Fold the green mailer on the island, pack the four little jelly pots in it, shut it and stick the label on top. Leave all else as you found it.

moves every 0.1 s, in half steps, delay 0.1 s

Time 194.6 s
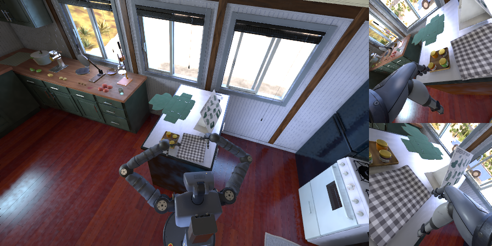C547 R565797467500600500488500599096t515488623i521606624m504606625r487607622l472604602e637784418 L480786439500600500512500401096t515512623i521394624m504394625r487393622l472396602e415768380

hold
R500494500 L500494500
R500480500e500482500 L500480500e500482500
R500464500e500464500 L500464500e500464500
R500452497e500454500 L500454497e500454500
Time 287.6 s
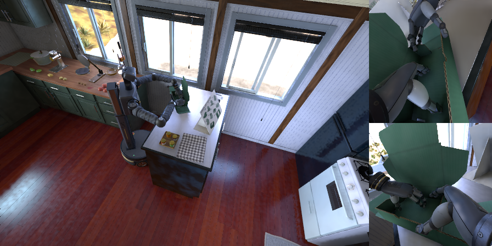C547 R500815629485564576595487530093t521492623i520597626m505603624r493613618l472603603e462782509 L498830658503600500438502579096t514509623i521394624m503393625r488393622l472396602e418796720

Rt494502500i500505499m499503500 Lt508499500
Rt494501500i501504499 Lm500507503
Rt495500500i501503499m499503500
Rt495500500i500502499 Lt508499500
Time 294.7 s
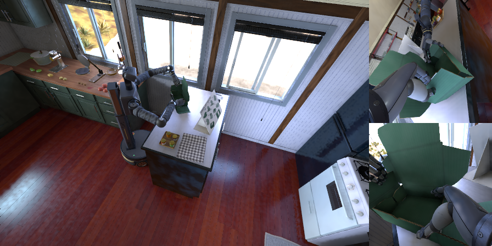C547 R500816628485564575595487530096t516485621i521608623m505609624r493610619l471603603e462783508 L491797682537593496478513597002t514466624i521449625m504448625r487447623l472450609e404788731

L489502552t500512500i500485500m500488499r501483499l500481500
L491494542t500517500i500479501m500483500r501478500l500477500
L495486531m500486500r500484499
L499490517t501507500i501490500m500488500r500492499l501490499
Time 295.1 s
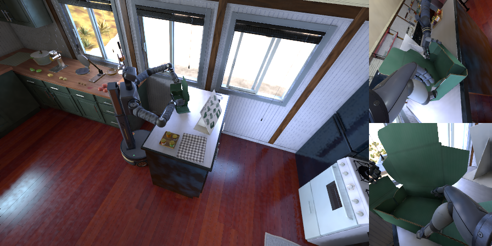C547 R500816629485564575595487530096t516485621i521608623m505609624r493610619l471603603e462783508 L487796693537593496478513597026t514477624i520435625m504437625r488432622l472432610e399788734

Lt501499500
Lm500496500r500499500l500498500
hold
L502502506498500501500t500498500r500501500l500501500
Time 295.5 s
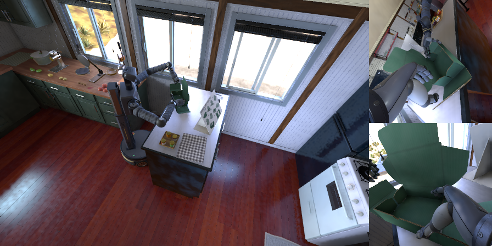C547 R500816629485564575595487530096t516485621i521608623m505609624r493610619l471603603e462783508 L487795695537593496478513597042t515482624i521425625m504425625r488424622l473422609e398787734

L494508542494502505500t500494500i500502500m500501500
L487516583488502508500t500499500i500501500
L483526599485504510500t500495500i500503500m500502500
L483534594484504512500t500503500i500499500m500500501e487506503
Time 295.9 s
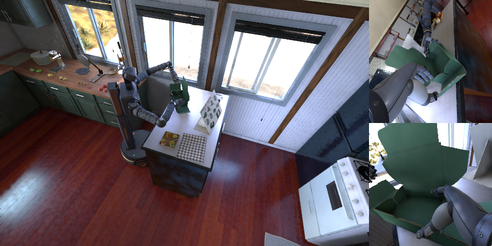C547 R500816629485564575595487530096t516485621i521608623m505609624r493610619l471603603e462783508 L485796704534593491478517596037t515478624i521426625m504426625r488425622l473423609e396788735

L491560563482504510500m500499500l500499500e493516501
L498586531482504507500e493534498
L506598500481504506500e498544494
L511592480480504504500
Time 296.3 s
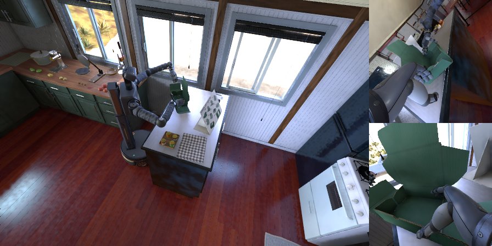C547 R500816629485564575595487530096t516485621i521608623m505609624r493610619l471603603e462783508 L482809717528593477480529594040t515480624i521426625m504425625r488425622l473423609e395792736

L517570459483504504500
L521544445484502503500t500504500i500497500m500497500r500496500l500497500
L522516449479504494500
L526496459476504484500t500505500i500496500m500495500r500496500l500496500
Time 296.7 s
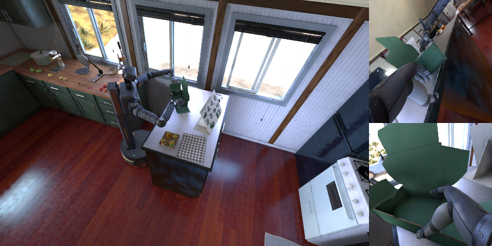C547 R500816629485564575595487530096t516485621i521608623m505609624r493610619l471603603e462782508 L484824709525590464482541589042t515482624i521425625m504425625r488424622l473422609e397801733

L530482464476506478500t500507500i500493500m500491500r500493500l500495500
L530476461476506478500t500504500i500496500m500493500r500496500
L530474458478508477500t500506500i500493500m500489500r500493500l500493500e520516483
L530476458479508476500
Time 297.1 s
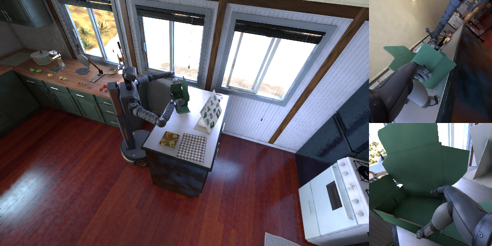C547 R500816629485564575595487530096t516485621i521608623m505609624r493610619l471603603e462783508 L490820700535577447492559581056t515489624i521418625m504417625r488417622l472416609e400807729

L532476457483506477500m499492500r500497500
L530478453489506481500
L529482448496504483500i499497500m499500500
L528488444501500486500i499494500m500504500
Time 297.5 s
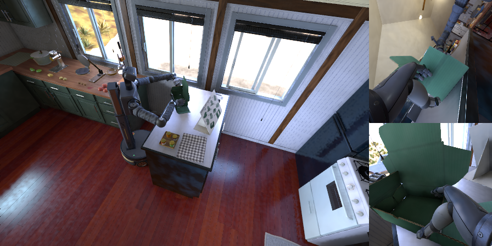C547 R500816628485564575595487529096t516485621i521608623m505609624r493610619l471603603e462782508 L496814690543563436508568573064t515492624i521418625m504408625r488413622l472411609e405810725

L524496445m501505500
L519502452500500497500i500496500e511504491
L512506471
Li501499501
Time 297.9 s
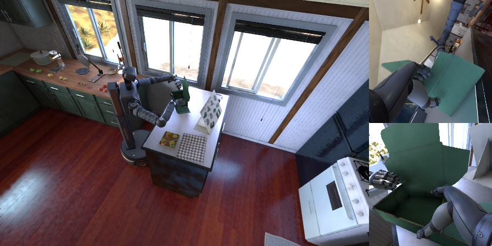C547 R500816628485564575595487529096t516485621i521608623m505609624r493610619l471603603e462783508 L501812679547560436513568573065t515493624i520412625m504413625r488413622l472411609e409812722

L503504497i501500501
Li501501501
hold
Rr498494503 L503502500503500500500i501502500
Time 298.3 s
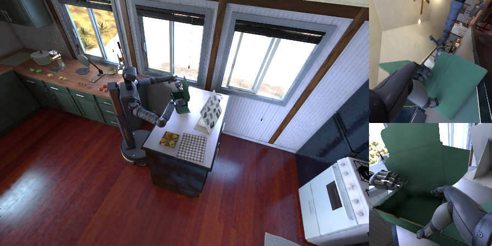C547 R500816629485564575595487529096t516485621i521608623m505609624r493610619l471603603e462783508 L501812677548560436513568572065t515493624i521411626m504413625r488413622l472411609e409812722

Rt499499500i500502499m499502499r498496502l501501499 L506502495510496502500
R500520500t499495498i500506497m499506497r497502499l501504497 L508502488521492503500i501499500l500501500
R499518498t500492496i500509495m498508495r496505497l500508494 L505504485530488504500t500496501r500504500l500504500
Rt499493496i500508495m498508495r496505497l500510493 L503508485532484504500t500491500i500501500m500502500
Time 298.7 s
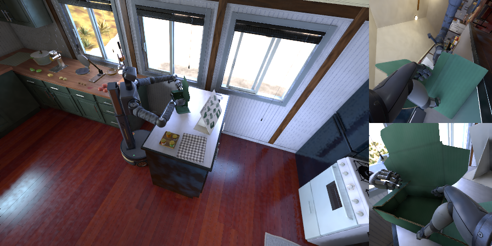C547 R500816629485564575595488529096t516483621i521610622m506611623r494612618l472604602e462783508 L502812677549565442510562578066t515493624i521412626m504413625r488413622l472411609e408810723

Rt497496497r495505498l501508494 L501512486532484504500t500490500
Ri500502498m498502499r494502499l501506495 L501514489530484504500
Rt501500499r494500500l501505496 L499514490528484502500t501493500i499503500m500502500r500501500l500501500
Rr493499501l501504497 L498516491530484501500t502493500i499504500m500502500r500502500l500502500e487470516
